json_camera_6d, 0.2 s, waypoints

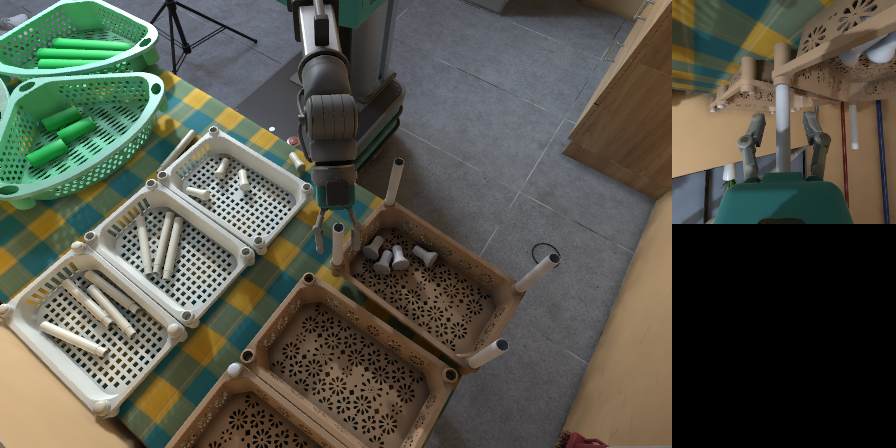R 3 34 648, 5 98 19, 99 -7 9, 42. Camera 688, 1 -48 -87
{"arm": {"position": [0.003, 0.034, 0.648], "rotation": [-0.099, -0.187, 0.977, 0.994, -0.071, 0.087], "gripper": 0.042}}

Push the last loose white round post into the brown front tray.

{"arm": {"position": [0.004, 0.010, 0.605], "rotation": [-0.100, -0.177, 0.979, 0.994, -0.069, 0.089], "gripper": 0.042}}
